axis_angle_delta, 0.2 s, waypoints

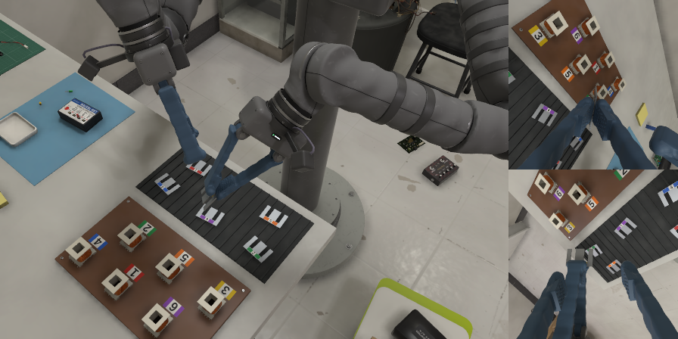R 565 14 222, 14 43 -89, -63 -66 -41, 70. L 586 74 165, 58 -41 -71, 37 -64 67, 1. Camera 911 340 748, -53 -31 -79, -52 86 0

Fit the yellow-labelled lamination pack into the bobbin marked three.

right position: 0.1 -0.1 -1.3; rotation: -0.38 -0.76 0.53 12.9
left position: 2.9 1.7 -1.4; rotation: 0.03 0.78 0.63 12.8; gripper: 0.0
